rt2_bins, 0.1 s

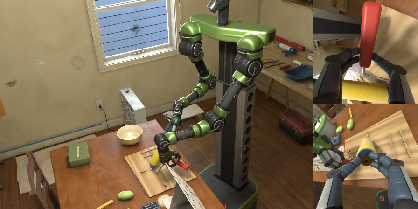R 421 -127 925, 76 10 -64, -26 -86 -44, 17, tips 0 -17 144, 12 16 146, -12 17 146. L 500 27 859, -67 -4 -74, 73 9 -67, 24, tips 0 21 145, 12 -20 146, -12 -20 146. Base. Camera 1495 1147 2166, -54 -67 -51, -75 66 -8

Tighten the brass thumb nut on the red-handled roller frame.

0 128 128 128 129 127 127 235 128 120 130 128 135 130 128 135 130 128 128 128 128 128 128 237 128 128 128 128 128 128 128 128 128 128 128 128
